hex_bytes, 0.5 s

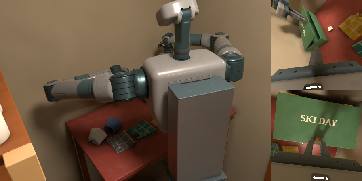R 185 782 1563, 2 100 0, 86 -2 51, 24. L -53 750 1368, 38 67 64, 21 61 -77, 0. Base. Camera 980, -4 50 86, 100 7 0

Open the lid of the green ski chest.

94680E61D800800800D8485976F89482D7F97FBFFF7FB801800
